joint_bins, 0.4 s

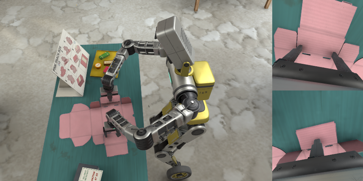R joints 79 26 -92 87 78 -86 148, 473 -108 33, 1 -6 -100, -100 -7 -1, 0. L joints 92 34 -114 95 -90 67 -25, 453 151 15, 0 0 -100, 100 7 0, 101. Torso joints 379. Base. Camera 386 942 1422, -5 -62 -78, -100 10 -1

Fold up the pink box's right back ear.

139 140 142 137 149 126 120 70 128 128 128 128 128 128 128 234 129 128 128 128
